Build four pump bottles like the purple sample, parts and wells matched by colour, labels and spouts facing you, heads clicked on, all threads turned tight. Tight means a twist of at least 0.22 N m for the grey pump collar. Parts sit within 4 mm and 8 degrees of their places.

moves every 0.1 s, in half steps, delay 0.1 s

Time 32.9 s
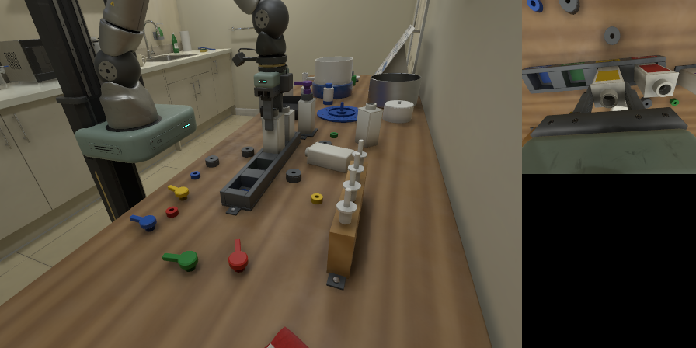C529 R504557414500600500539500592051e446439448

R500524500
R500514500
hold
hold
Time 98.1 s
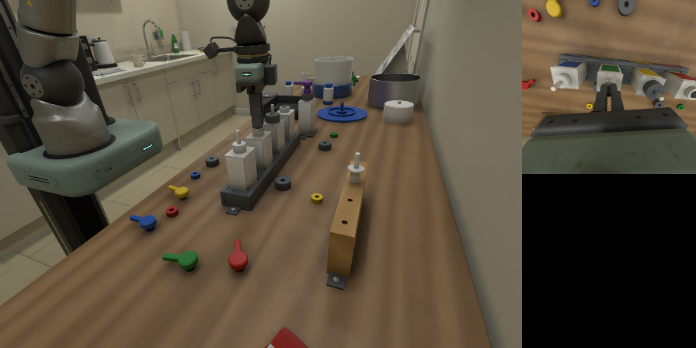C529 R495549393500600500521500598006e423436403

hold
R500500500500500500518
hold
hold
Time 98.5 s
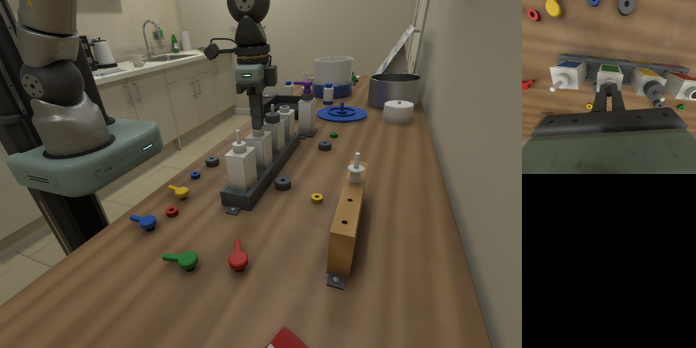C529 R495549393500600500521500598023e423436403

hold
R500496500
R502472500
R506448495
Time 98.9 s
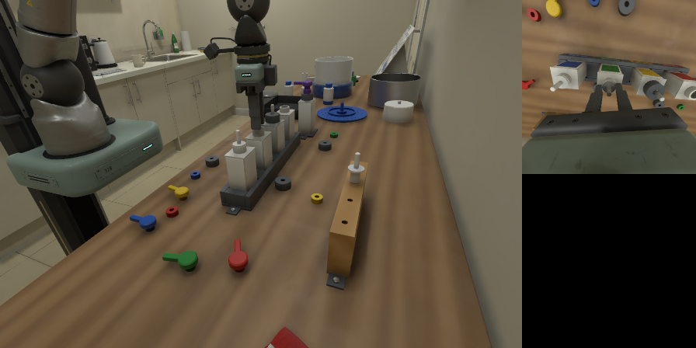C529 R495548393500600500521500598024e423436403

R516444480
R535456463
R557478439
R574498423
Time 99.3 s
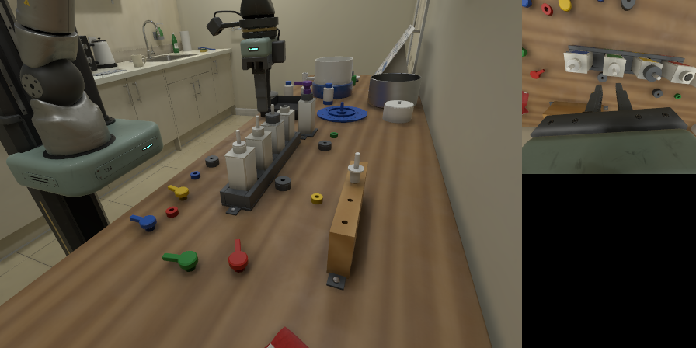C529 R503537385500600500521500598024e424437401

R581508413
R581508413500500500500
R581506413
R583508412
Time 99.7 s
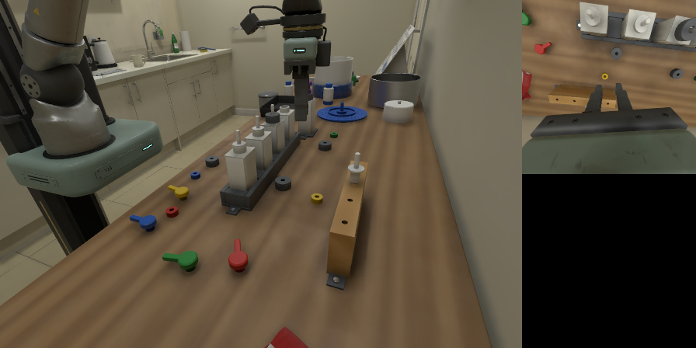C529 R519538368500600501521499598024e436446394

R579510417
R570512426
R548524450
R526534474
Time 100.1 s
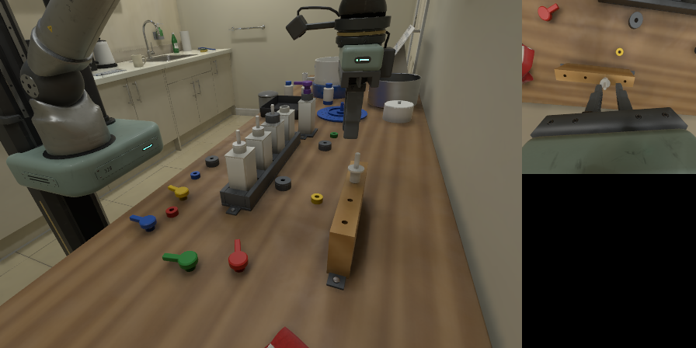C529 R535541351499600501521499598024e451464384

R511522491
hold
hold
hold
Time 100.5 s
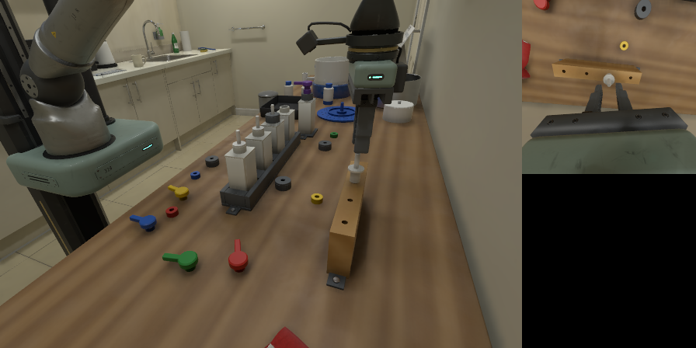C529 R537545349500600501521499598024e454470381

hold
hold
hold
R500500502
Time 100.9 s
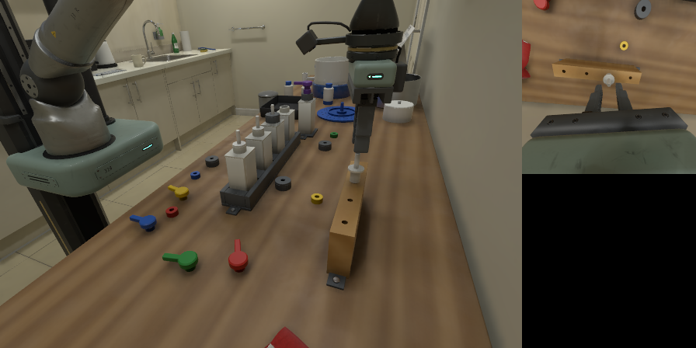C529 R537545349500600500521500598024e454469382

hold
hold
hold
R498518500
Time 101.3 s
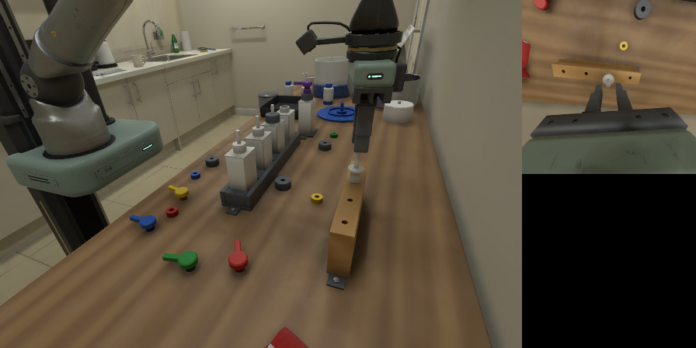C529 R537545350500600500521500598024e454469382

R496534500
R498542498
R500538498500500500489
R500524500
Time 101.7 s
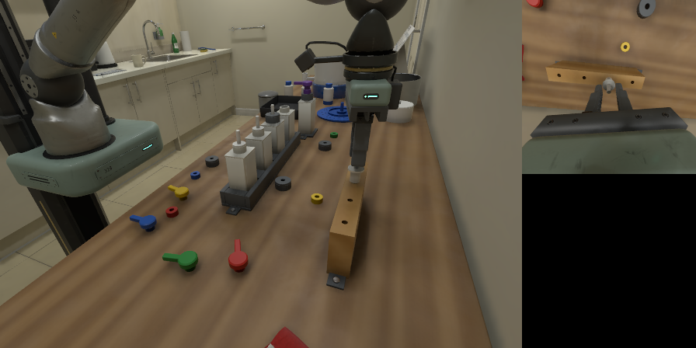C529 R536552349500600500521500598024e454470381

hold
hold
R500500500500500500487
R500500500
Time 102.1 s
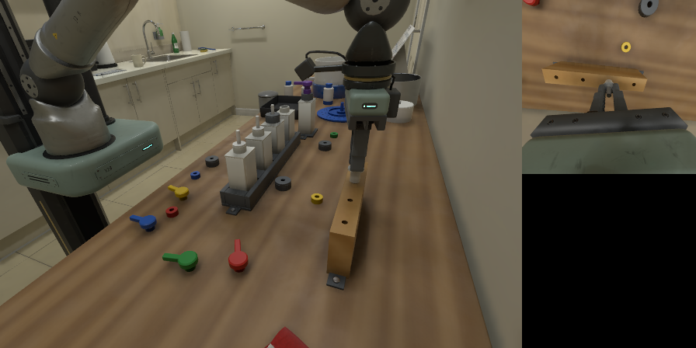C529 R536554350500600500521500598007e455471381

hold
hold
hold
hold
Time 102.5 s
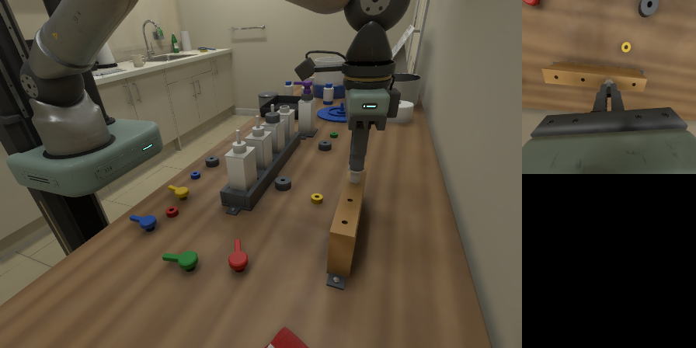C529 R536554350500600501521500598006e455471381

R500468500
R500432500
R500398500
R500382502
